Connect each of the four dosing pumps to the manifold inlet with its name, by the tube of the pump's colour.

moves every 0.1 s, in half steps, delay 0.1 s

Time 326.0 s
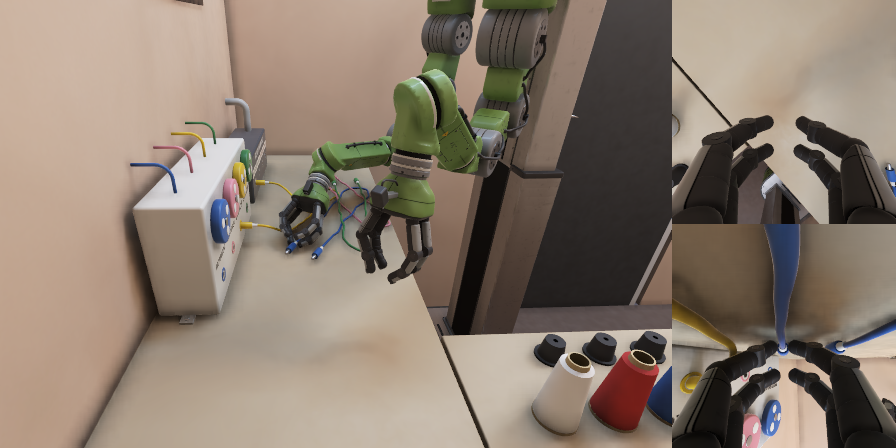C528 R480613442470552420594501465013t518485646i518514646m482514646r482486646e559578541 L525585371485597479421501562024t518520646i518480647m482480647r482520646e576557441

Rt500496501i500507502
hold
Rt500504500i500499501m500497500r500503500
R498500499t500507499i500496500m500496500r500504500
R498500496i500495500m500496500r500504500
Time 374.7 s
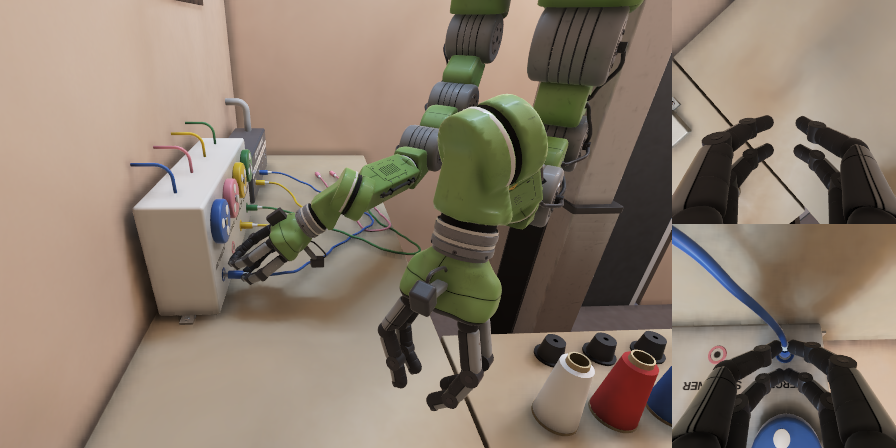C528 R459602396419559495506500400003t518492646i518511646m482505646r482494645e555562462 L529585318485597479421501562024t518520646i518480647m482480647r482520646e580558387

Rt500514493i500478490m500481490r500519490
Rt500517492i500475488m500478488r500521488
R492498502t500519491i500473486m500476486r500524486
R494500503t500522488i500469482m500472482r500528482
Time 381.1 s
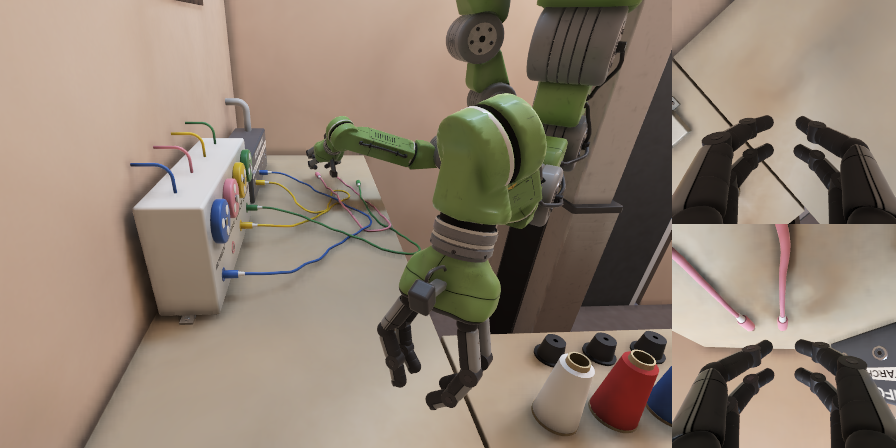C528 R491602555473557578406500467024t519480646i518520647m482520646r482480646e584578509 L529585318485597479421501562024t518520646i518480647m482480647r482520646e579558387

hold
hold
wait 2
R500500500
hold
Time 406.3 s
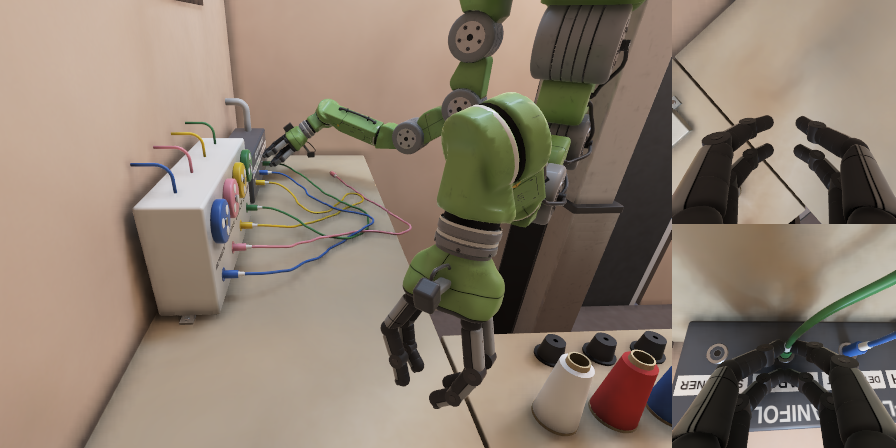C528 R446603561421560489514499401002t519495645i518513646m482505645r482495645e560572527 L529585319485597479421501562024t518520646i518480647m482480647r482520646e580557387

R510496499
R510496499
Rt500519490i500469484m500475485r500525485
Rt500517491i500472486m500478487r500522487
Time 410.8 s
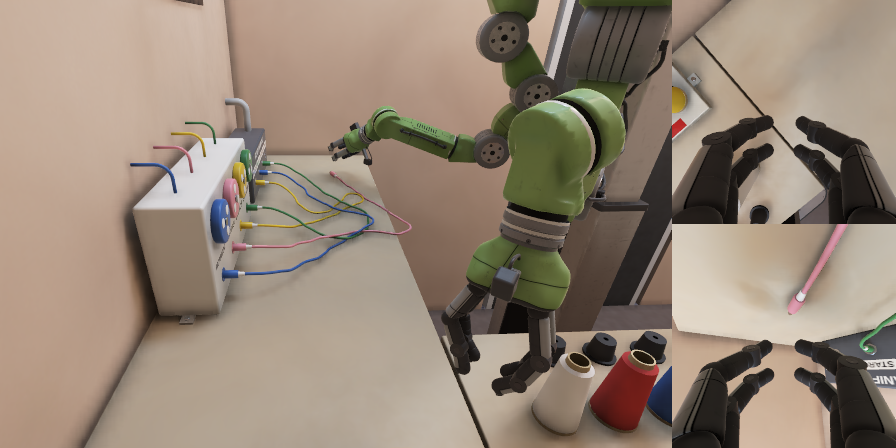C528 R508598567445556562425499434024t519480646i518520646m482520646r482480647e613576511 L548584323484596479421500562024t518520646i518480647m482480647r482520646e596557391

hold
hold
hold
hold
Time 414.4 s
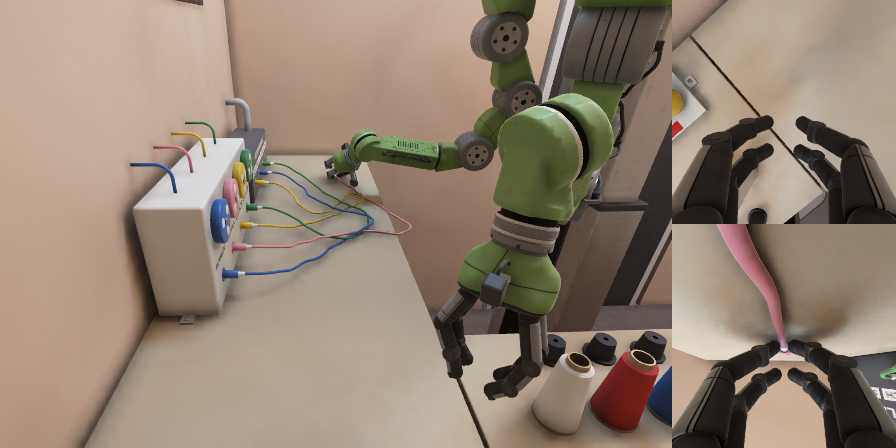C528 R503613561464558573410500456007t518489647i518512647m482511647r482490647e603578513 L545585322485597479421501562024t518520646i518480647m482480647r482520646e596557391

Rt500500499i500500499m500495500r500505500
Rt500505498i500494498m500495498r500505498
Rt500514493i500481491m500484491r500516491
Rt500521489i500470484m500474483r500527483
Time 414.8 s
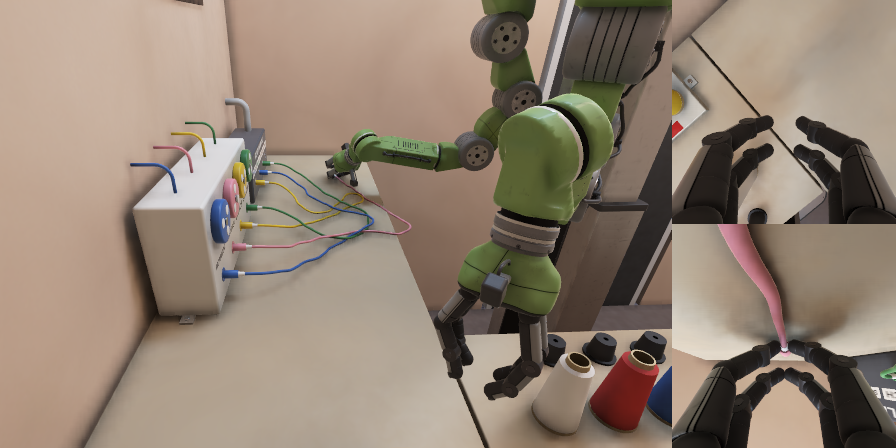C528 R503613561464557573410499456005t518491647i518512647m482507647r482494647e603578513 L545585322485597479421501562024t518520646i518480647m482480647r482520646e596557391

R505506503t500523487i500467481m500471481r500529480
Rm500472482r500528481
R505502503m500473483r500528482
R505496503
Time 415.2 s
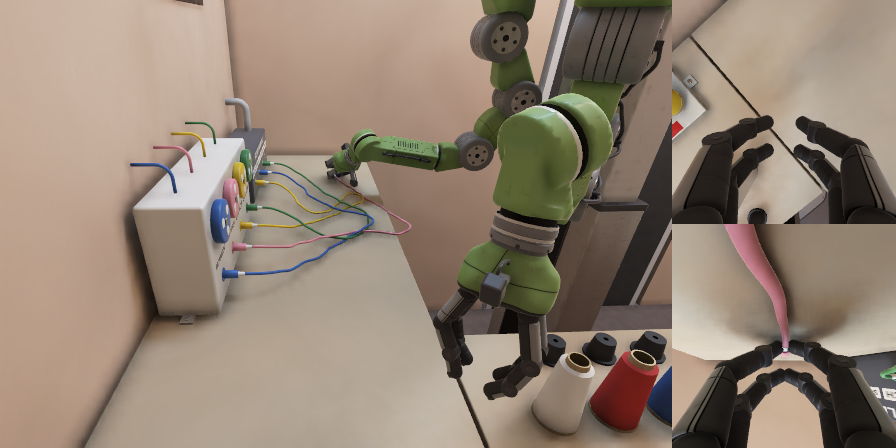C528 R503613561464557574410499456002t518493646i518511646m482505645r482495645e603578513 L545585322485597479421501562024t518520646i518480647m482480647r482520646e596557391

R503486502
R502472501t500519490i500471484m500476486r500525485
R502464501t500512494i500480491m500485492r500516492
R502460501t500510495i500484493m500489494r500512494
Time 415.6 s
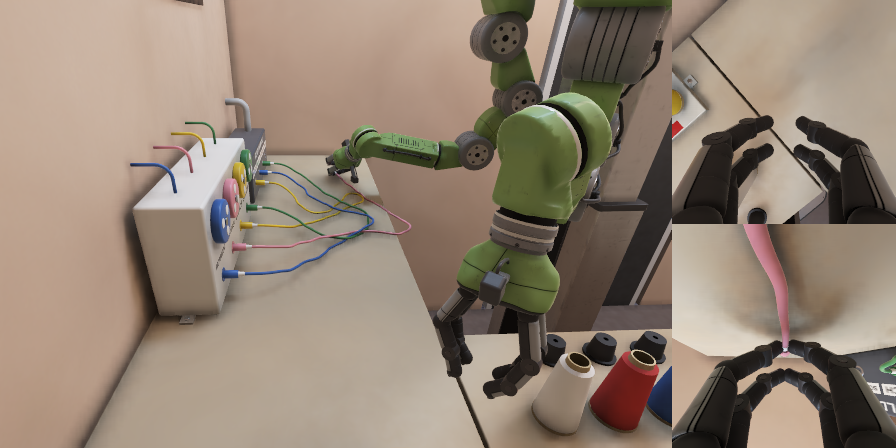C528 R504609561464558573410500456002t518493646i518511646m482505645r482495645e603578513 L545585322485597479421501562024t518520646i518480647m482480647r482520646e596557391

R502460501t500510496
R502474501m500488494
hold
R501498503
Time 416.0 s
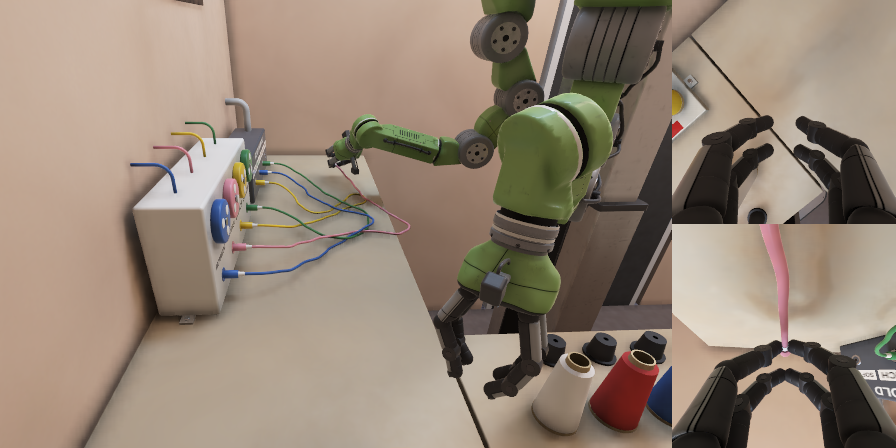C528 R504603561464558573410500456003t518492646i518511646m482506645r482495646e603577513 L545585322485597479421501562024t518520646i518480647m482480647r482520646e596557391

hold
hold
hold
R496476502500498500500
R484454507500494500500
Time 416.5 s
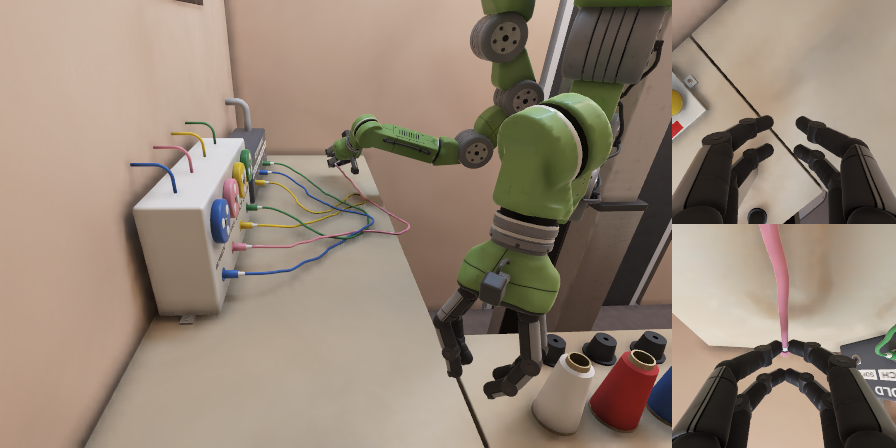C528 R504603561464558574410500456003t518492647i518511647m482506645r482495646e602577513 L545585322485597479421501562024t518520646i518480647m482480647r482520646e596557391

R453456517500484500500
R425474526500472500500
R409486533500466500500t500511494i500482492m500486493r500514493
R407496536500464500500t500514493i500479490m500483491r500517491
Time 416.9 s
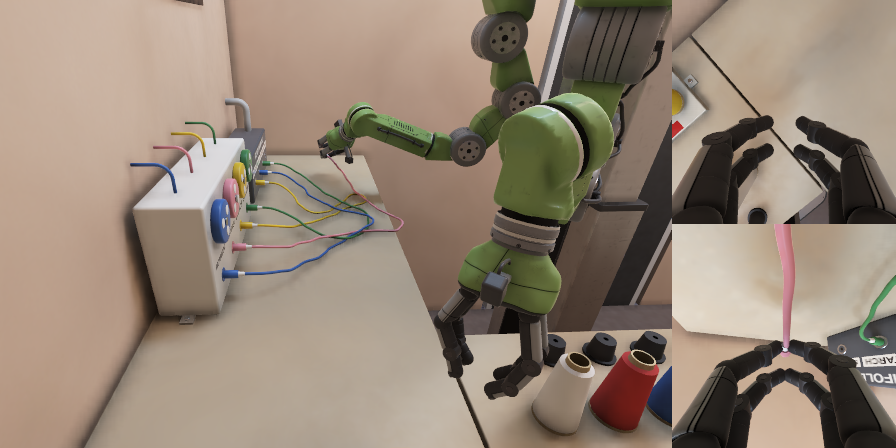C528 R494595564456558569416501446003t518492647i518511647m482506645r482495646e596575513 L545585322485597479421501562024t518520646i518480647m482480647r482520646e596557391

R413500535499462502500t500516492i500476488m500480489r500520489
R423500534499460502500t500518491i500473486m500477488r500523487
R433498535500460500500t500520489i500470483m500475485r500525484
R443498534500462500500t501522488i500468481m500472483r500528482
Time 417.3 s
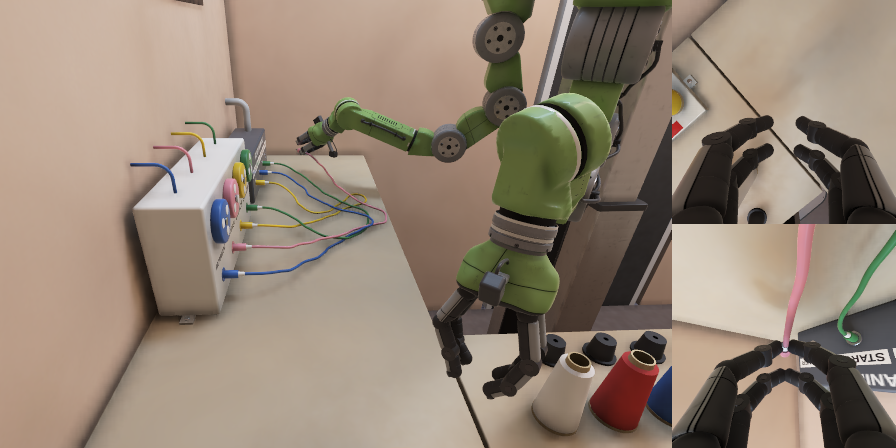C528 R474595571440558555433501426003t518493646i518511646m482506645r482496645e585574518 L545585322485597479421501562024t518520646i518480647m482480647r482520646e596557391

R453500533499462502500
R463500532499462502500
R475498532500462500500t500521488
R485498530500460500500
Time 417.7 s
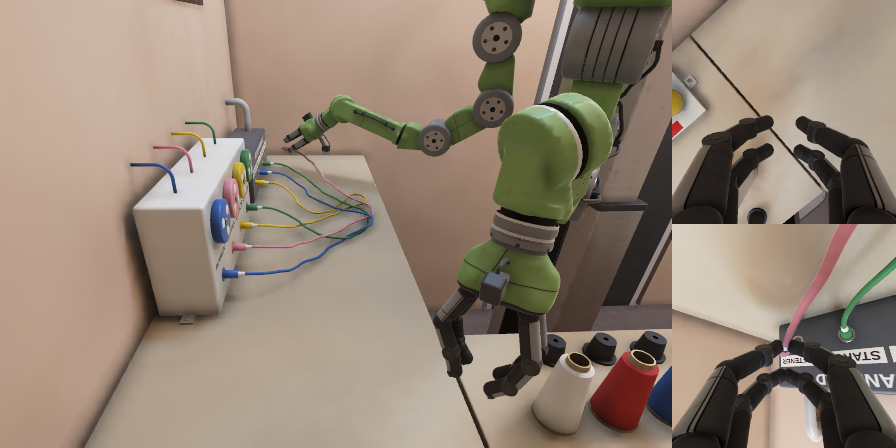C528 R463595578427558536456501410002t519493646i518511646m482505645r482496645e578571524 L545585322485597479421501562024t518520646i518480647m482480647r482520646e596557391

R494502527500460500500
R496508523500462500500
R487518518498464499500t500519490i500471484m500476486r500525485
R476528514498466499500t500517491i500474486m500478488r500522487
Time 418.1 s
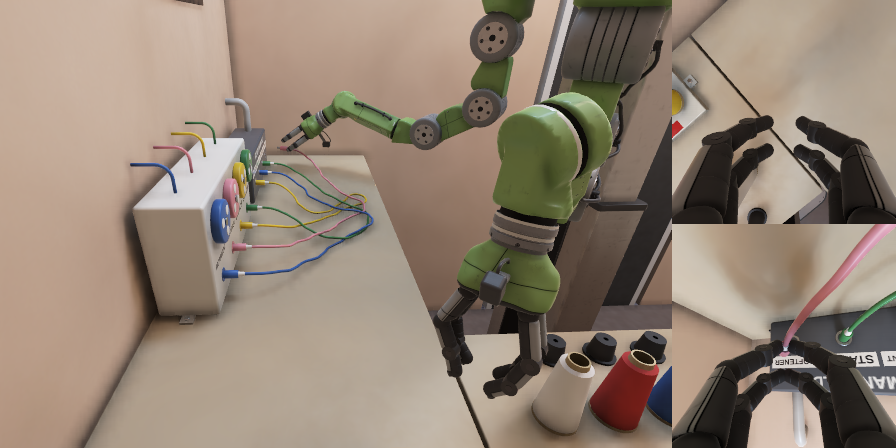C528 R460595583420558514483501401002t519493646i518511646m482505645r482496645e574569533 L545585322485597479421501562024t518520646i518480647m482480647r482520646e596557391

R473534507500472500500t500518490i500472485m500476486r500524486
R474534501502478501500t500520488i500469482m500474484r500527483
R484520500t500521488i500467481m500472483r500528482
R497504498500496500500
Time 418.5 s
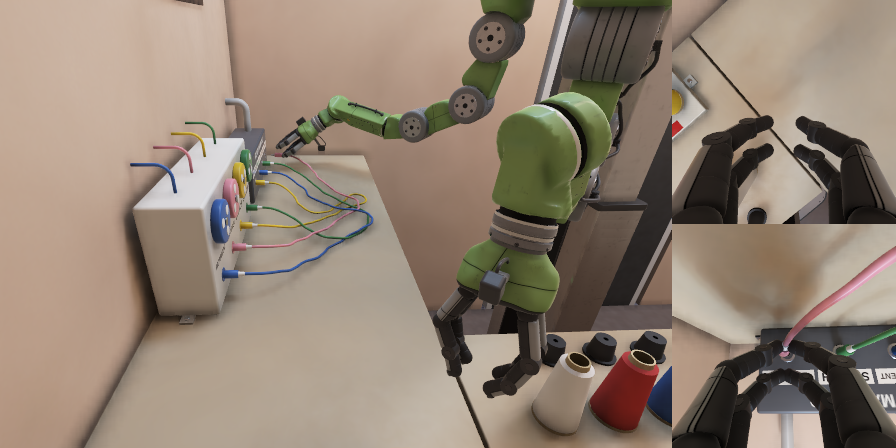C528 R454603584419558496505501400002t519493646i518511646m482506645r482496645e567566541 L545585322485597479421501562024t518520646i518480647m482480647r482520646e596557391

Rt500519490i500471484m500476486r500525485
Rt500512494i500480491m500484492r500516492
Rt500509496i500484493m500488495r500512494
hold
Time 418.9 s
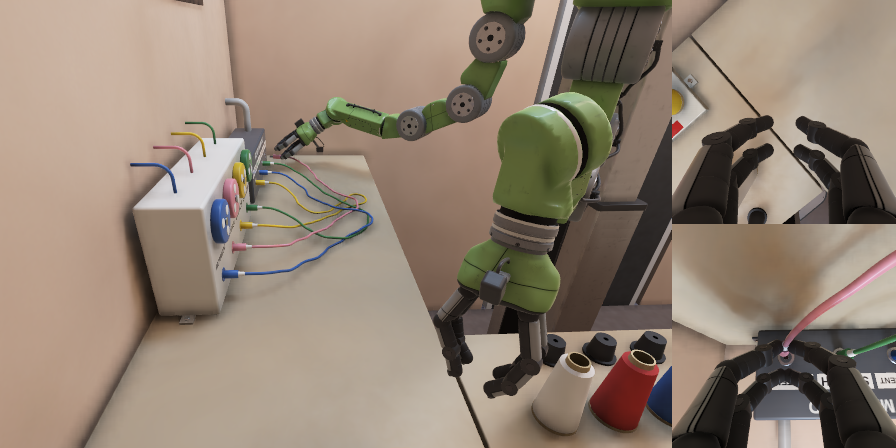C528 R453603584419558495507501400002t519493646i518511646m482506645r482495645e566566541 L545585322485597479421501562024t518520646i518480647m482480647r482520646e596557391

R500498500500498500500
R497494501500494500500i500483493
R496490500499490502500
R494490499499490502500
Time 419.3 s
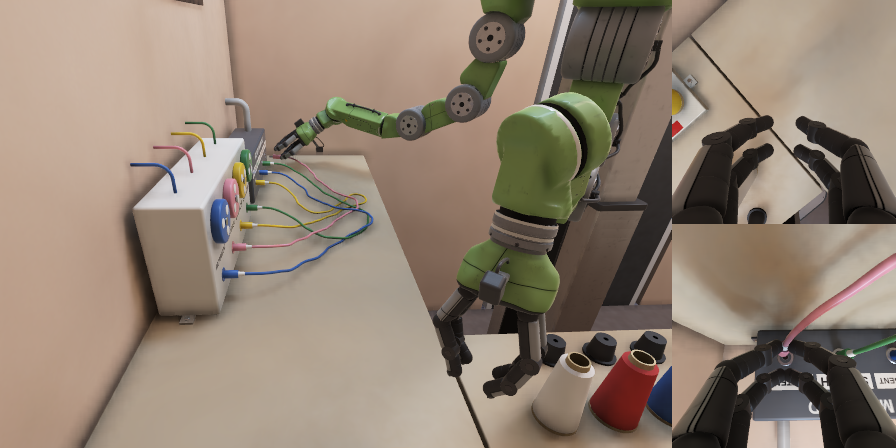C528 R453603584419559493508500400003t519492646i518512647m482506646r482495646e565565542 L545585322485597479421501562024t518520646i518480647m482480647r482520646e596557391

R494494499500492500500
R494496499
R492498498
R488498497
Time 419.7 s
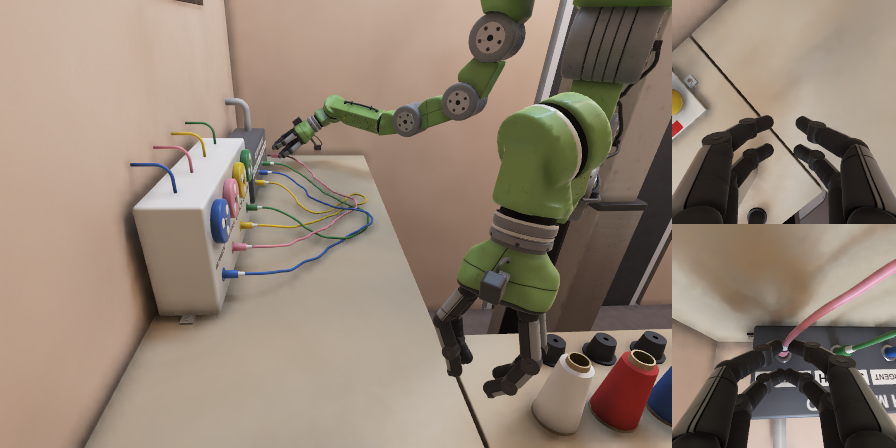C528 R451602584419558489514500401003t519492646i518512647m482506646r482495646e563563544 L545585322485597479421501562024t518520646i518480647m482480647r482520646e596557391

R485498498
R482498499
R487496499
Rt499512494i500480491m500484492r500516492
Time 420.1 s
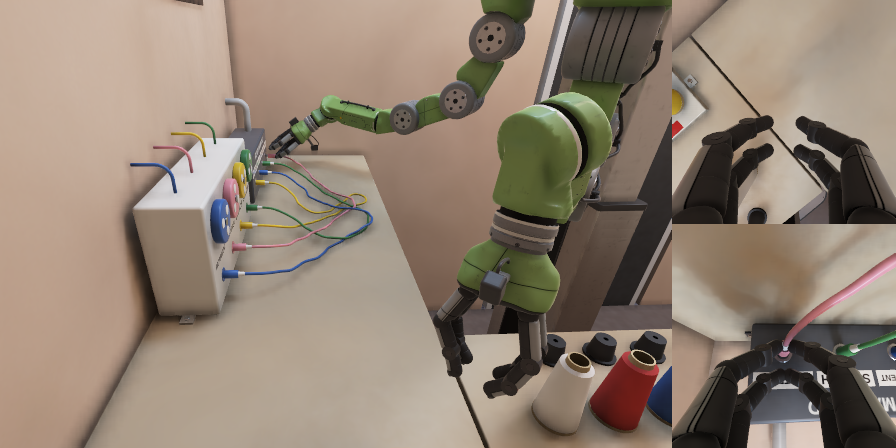C528 R448602583420559489514500401003t519492646i518512647m482506646r482495646e561561545 L545585322485597479421501562024t518520646i518480647m482480647r482520646e596557391

Rt499515493i500477489m500481490r500519490
Rt499517491i500474486m500478487r500522487
Rt499519490i500471484m500476485r500525485
Rt499520489i500468482m500473484r500527483
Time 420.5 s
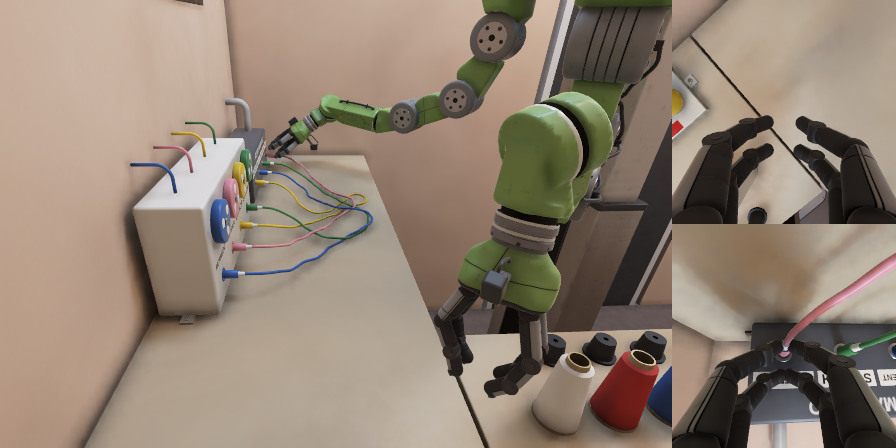C528 R448602583420559489514500401003t519493646i518512647m482506645r482495646e560561545 L545585322485597479421501562024t518520646i518480647m482480647r482520646e596557391

R491496499t499521488i500467481m500472483r500528482
R488496500
R484496500
R476492498
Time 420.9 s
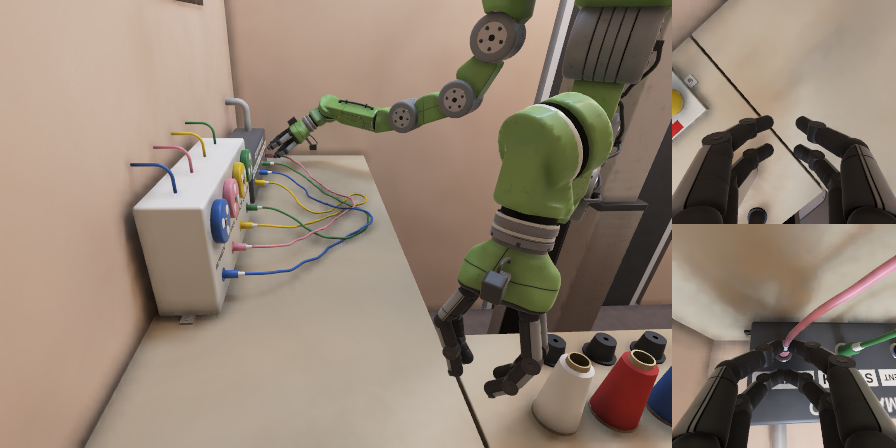C528 R447602583420559489514500401002t519493646i518511646m482505645r482495645e559561545 L545585322485597479421501562024t518520646i518480647m482480647r482520646e596557391

R470490496
R466492499
R462494501
R465498501
